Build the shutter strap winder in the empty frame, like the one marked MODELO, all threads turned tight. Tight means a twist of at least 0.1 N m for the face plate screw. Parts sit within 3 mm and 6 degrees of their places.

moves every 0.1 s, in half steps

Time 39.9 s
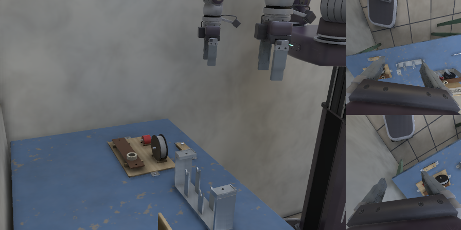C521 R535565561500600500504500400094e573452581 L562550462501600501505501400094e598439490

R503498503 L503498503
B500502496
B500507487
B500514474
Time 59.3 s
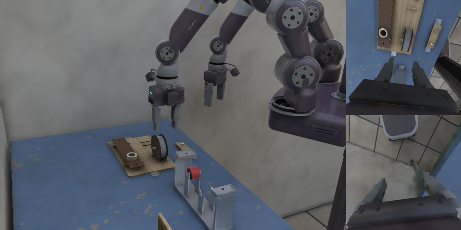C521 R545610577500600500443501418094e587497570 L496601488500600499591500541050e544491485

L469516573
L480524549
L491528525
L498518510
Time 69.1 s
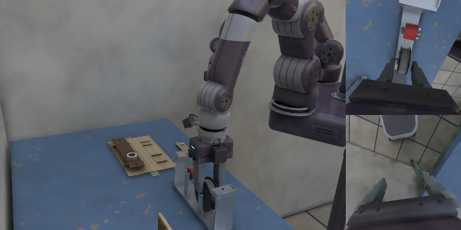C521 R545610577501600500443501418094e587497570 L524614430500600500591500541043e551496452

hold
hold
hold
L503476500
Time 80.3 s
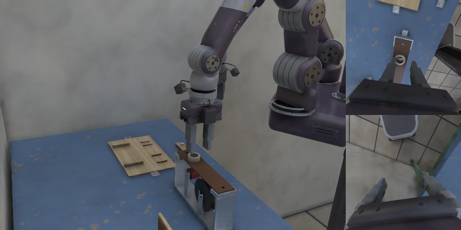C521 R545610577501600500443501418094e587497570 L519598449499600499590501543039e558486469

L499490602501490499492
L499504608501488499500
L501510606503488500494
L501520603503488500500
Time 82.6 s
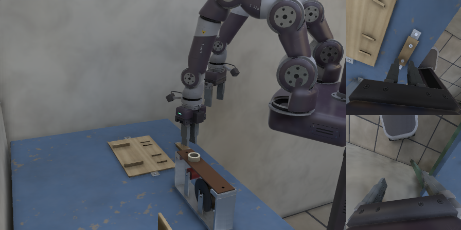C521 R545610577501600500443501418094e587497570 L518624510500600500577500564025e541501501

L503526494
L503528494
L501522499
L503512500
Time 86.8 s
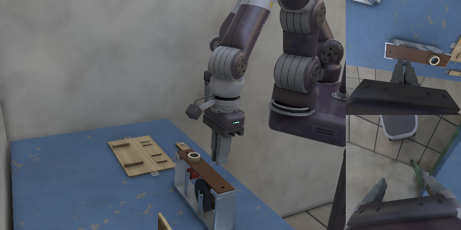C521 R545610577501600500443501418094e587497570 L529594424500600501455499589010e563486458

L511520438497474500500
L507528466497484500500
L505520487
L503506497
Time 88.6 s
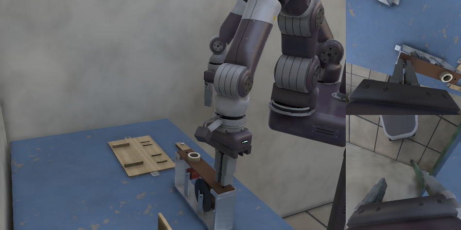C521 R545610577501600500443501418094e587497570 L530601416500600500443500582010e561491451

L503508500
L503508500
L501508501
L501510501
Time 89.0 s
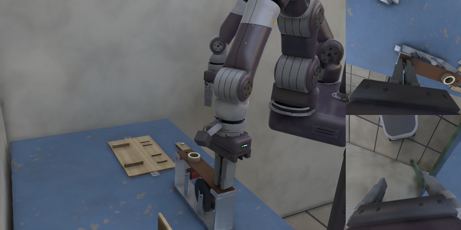C521 R545610577500600500443501418094e587497570 L530603416500600500443500582010e560492450

L503510500
L501506501
L501498501
hold
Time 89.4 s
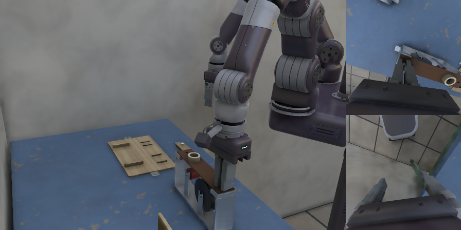C521 R545610577500600500443501418094e587497570 L531604416500600500443500582010e559492449

hold
hold
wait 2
L501498501500546500500
L501498501500592500500
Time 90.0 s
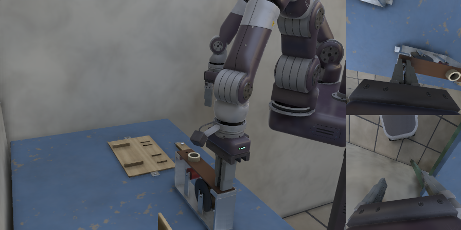C521 R545610577500600500443501418094e587497570 L531604416500600500454500589010e559492449

L501500501499612499500
L500500503499612499500
L501500504499612499500
L501500504501612499500
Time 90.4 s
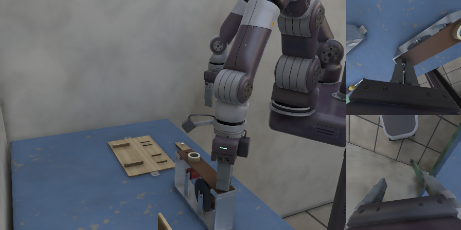C521 R545610577500600500443501418094e587497570 L531604416500600499544501590010e559492450

L501500504501612499500
L501500504501612499500
L501500504500612497500
L501500504500610497500
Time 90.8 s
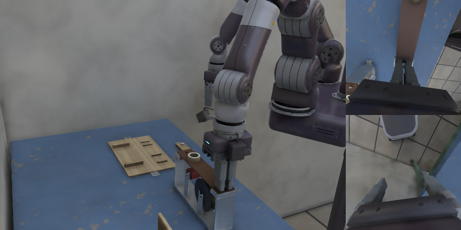C521 R545610577500600500443501418094e587497570 L530604415500600499596500527010e559492449

L503500506501610499500
L503500506501610499500
L503500506500610497500
L503500506500610497500
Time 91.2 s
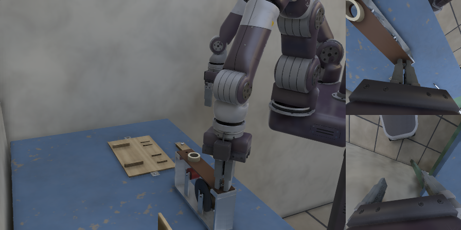C521 R545610577500600500443501418094e587497570 L530604415500600499585500448010e559492450

L504500504501610499500
L504498504501610499500
L504498504500610497500
L504498504500610497500
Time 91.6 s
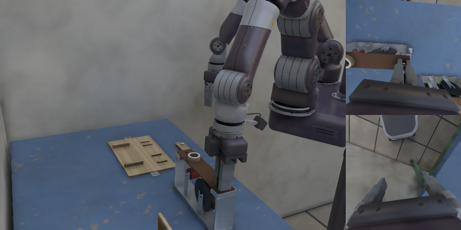C521 R545610577501600500443501418094e587497570 L530604416500600500520500402010e559492449

L504498504500610497500
L504498504499610499500
L504498504499610499500
L506498503500610497500
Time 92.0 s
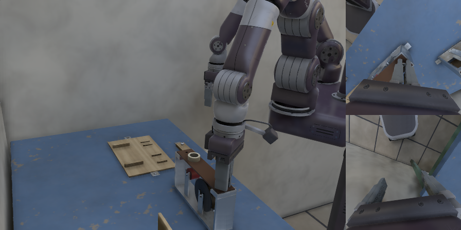C521 R545610577501600500443501418094e587497570 L530604416500600499442499419010e559492450

L504498502500612497500
L504496502500612497500
L504496502500612500500
L504494502500610500500
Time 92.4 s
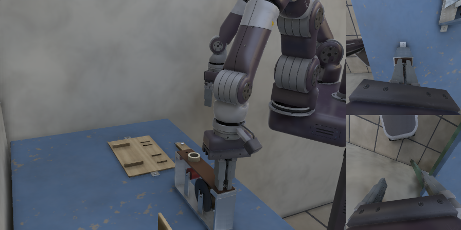C521 R545610577501600500443501418094e587497570 L530604416500600500402500478010e559492449

L504494502499612499500
L503492503499604499500
L503492503500566500500
L503492503500524500500
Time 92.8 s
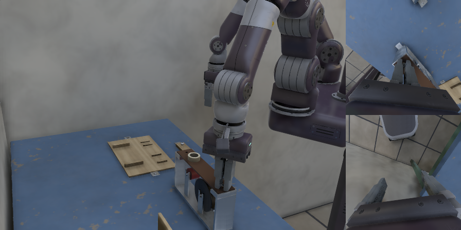C521 R545610577501600500443501418094e587497570 L531604416500600500412500547010e560492450

hold
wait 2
L503498503500500500500
hold
hold
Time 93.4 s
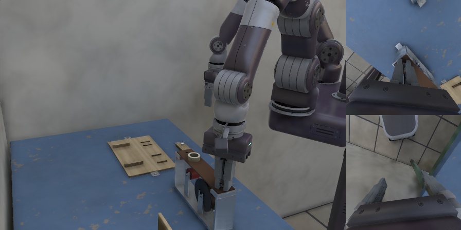C521 R545610577500600500443501418094e587497570 L531604416500600499412500548010e559492450

hold
L501498501500500500500
hold
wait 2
L501496501501450501510
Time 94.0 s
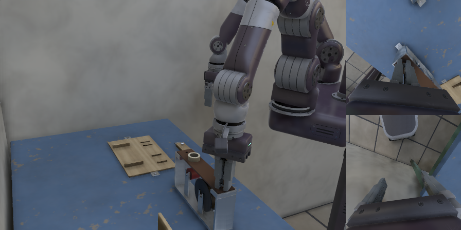C521 R545610577500600500443501418094e587497570 L531604416500600499410500544012e559492450

L501494501501404501507
L501494501501388501500
L503496500501388501500
L503498500500390500500
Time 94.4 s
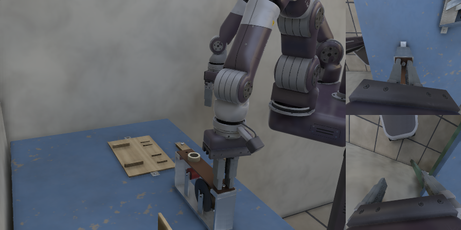C521 R545610577501600500443501418094e587497570 L531604416500600500407500464017e560492450

L503498500500388500500
L501498501501388501500
L501498501500390503500
L503498500499388501500
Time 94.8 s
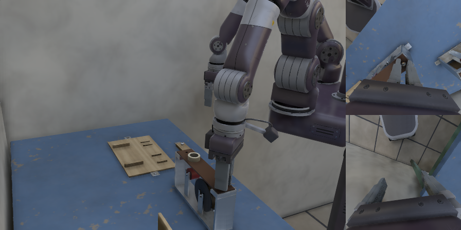C521 R545610577501600500443501418094e587497570 L530604416500600500464499407017e560492450

L504498502500388500500
L501498501501388501500
L501498501501388501500
L503498500501388501500
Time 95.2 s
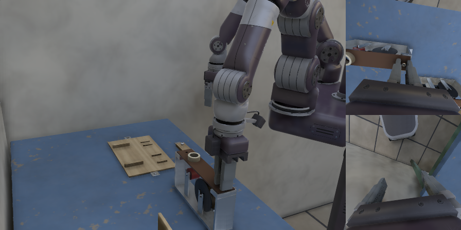C521 R545610577501600500443501418094e587497570 L530604416500600500545500411017e560492450

L503498500500388503500
L501498501500388503500
L501498501501390501500
L503498500501388501500
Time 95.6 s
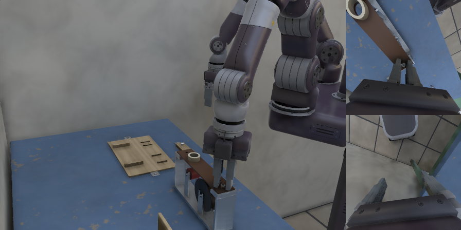C521 R545610577501600500443501418094e587497570 L530604416500600500596500473017e560492450

L503498500501388501500
L501498501500388500500
L501498501500386500500
L503498500500388503500
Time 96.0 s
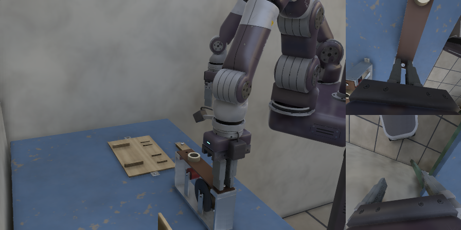C521 R545610577501600500443501418094e587497570 L530604416500600500584500555017e559493450

L503498500500390503500
L503498503500388503500
L501500501500388500500
L503500500500388500500
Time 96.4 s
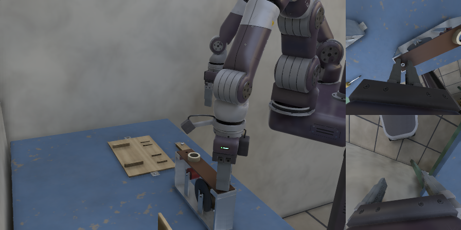C521 R545610577500600500443501418094e587497570 L530604416500600500516500599017e560493450

L503498500500388503500
L501498501500390503500
L503498503501404501483
L501498501500482500500
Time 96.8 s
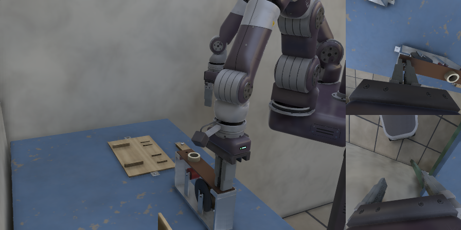C521 R545610577500600500443501418094e587497570 L531604416500600500448500586010e560493450

L503498503499564499500
L503498503499604499500
L503498503501612499500
L503498503501614499500
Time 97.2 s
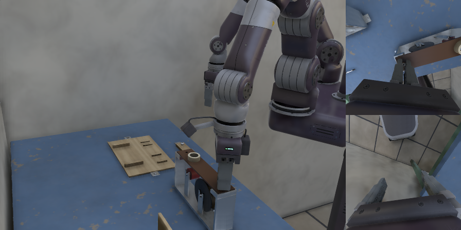C521 R545610577501600500443501418094e587497570 L531604416500600500520500598010e560493450

L501498504499614499500
L501498504499612499500
L501498504501612499500
L501498504501614499500
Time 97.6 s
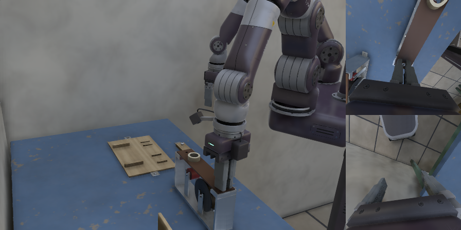C521 R545610577500600500443501418094e587497570 L531604415500600499586501551010e560492450

L501498504500614497500
L503498506500612497500
L503498506501612499500
L504498504501612499500
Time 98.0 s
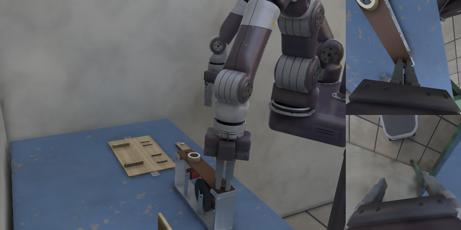C521 R545610577501600500443501418094e587497570 L530604415499600499598500480010e560492450

L504498504500612497500
L504498504500612497500
L504498504500612497500
L504498504500612497500
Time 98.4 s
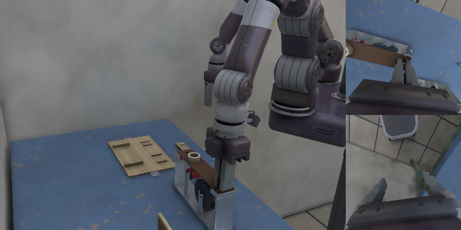C521 R545610577501600500443501418094e587497570 L530604416499600499551500414010e560493450

L504498504500612497500
L504498504500612497500
L504498504500610497500
L504498504500612497500
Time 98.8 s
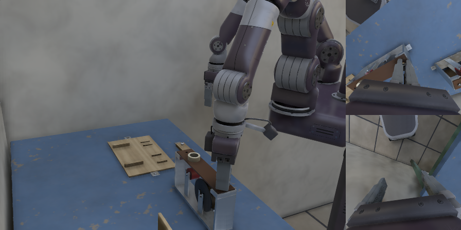C521 R545610577501600500443501418094e587497570 L530604416500600500461500408010e560493450

L506498503499614499500
L504498502500612500500
L504498502500612497500
L504498502500610497500
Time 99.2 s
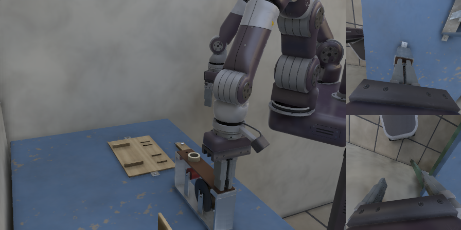C521 R545610577501600500443501418094e587497570 L530604416500600500405500468010e560493450

L504498502499612499500
L503498503500612500500
L503498503499604499500
L503498503500566500500
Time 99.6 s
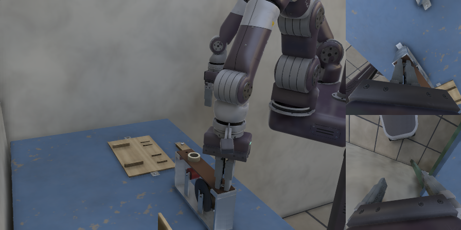C521 R545610577500600500443501418094e587497570 L530604416500600499410500543010e560493450

L503498503501524499500
hold
L503498503500500500500
hold
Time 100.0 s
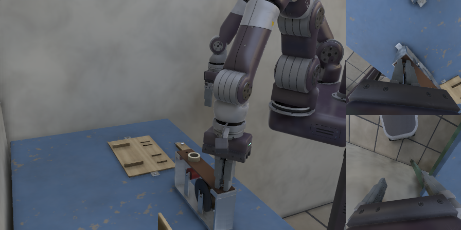C521 R545610577501600500443501418094e587497570 L530604416500600499412500547010e560493450

hold
L503498503501452501510
L503498503501406501507
L501498501501388501500
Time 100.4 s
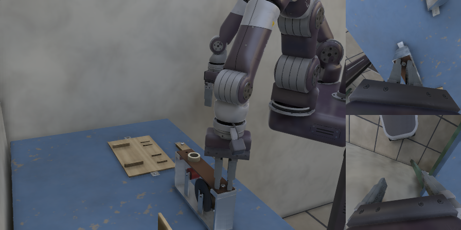C521 R545610577500600500443501418094e587497570 L531604416500600500400500505017e560493450

L501498499500388500500
L501498499500388500500
L501498501501388501500
L501498501500388503500
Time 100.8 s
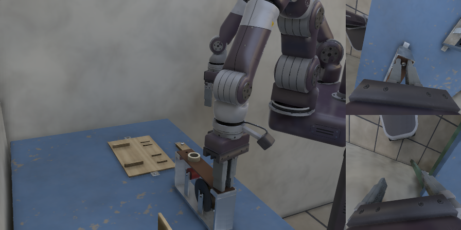C521 R545610577501600500443501418094e587497570 L530604416500600500430500429017e559493450

L503498500499388501500
L504498502501390501500
L501498501501390501500
L501498501501388501500
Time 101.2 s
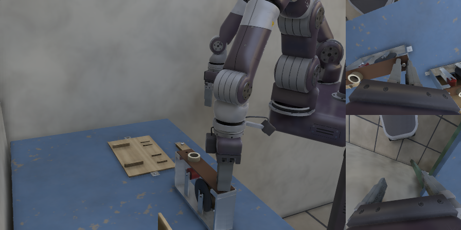C521 R545610577501600500443501418094e587497570 L530604416500600500505500400017e560493450

L503498500501388501500
L503498500501388501500
L503498500500388500500
L501498501500388500500
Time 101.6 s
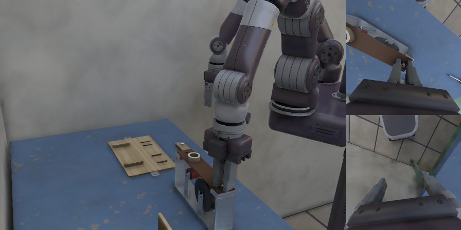C521 R545610577500600500443501418094e587497570 L531604416501600500578500437017e559493450

L501496501500388503500
L501498501500390503500
L503498500501390501500
L503498500501388501500
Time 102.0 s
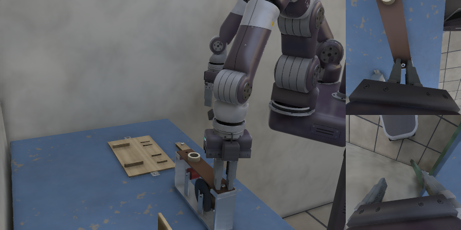C521 R545610577501600500443501418094e587497570 L531604416500600500599500515017e560493450

L503498500499388501500
L501498501499388501500
L501498501501388501500
L501498501501388501500
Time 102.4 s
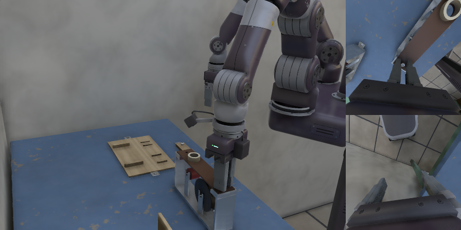C521 R545610577501600500443501418094e587497570 L531604416500600500555500583017e560493450

L503498500500388503500
L503498500499388501500
L503498500500388500500
L501498501501388501500
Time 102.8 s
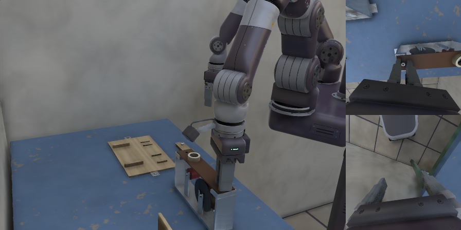C521 R545610577501600500443501418094e587497570 L531604416500600500475500597017e559493450

L501498501500402503483
L503498500499482501500
L503498503499566499500
L503498503499604499500
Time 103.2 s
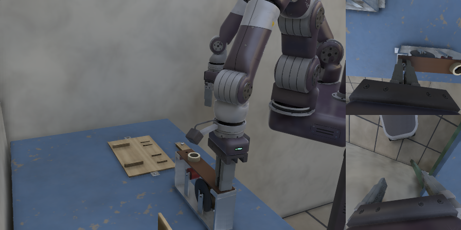C521 R545610577501600500443501418094e587497570 L531604416500600499479501598010e560493450

L503498503501612499500
L503498503501612499500
L503498503499612499500
L501498504499612499500
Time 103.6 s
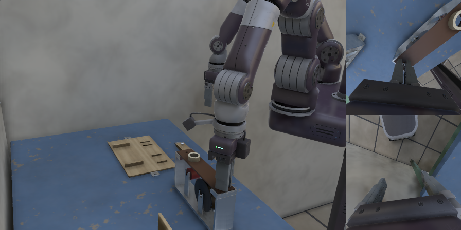C521 R545610577500600500443501418094e587497570 L531604416500600499559501581010e560493450

L501496504500612497500
L501498504501612499500
L501498504501612499500
L503498506501610499500
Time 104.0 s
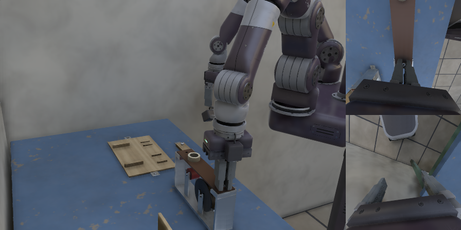C521 R545610577500600500443501418094e587497570 L530604415500600499599501512010e560493450

L504496504500612497500
L504498504500614497500
L504498504500614497500
L504498504500610497500
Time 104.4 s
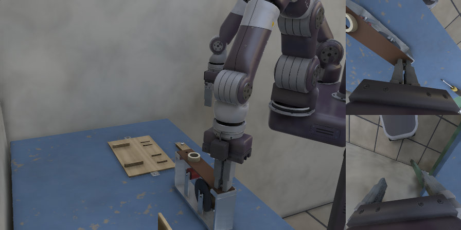C521 R545610577501600500443501418094e587497570 L530604415500600499575500434010e560493450

L504498504500612497500
L504498504500614497500
L504498504500614497500
L504498504500612497500
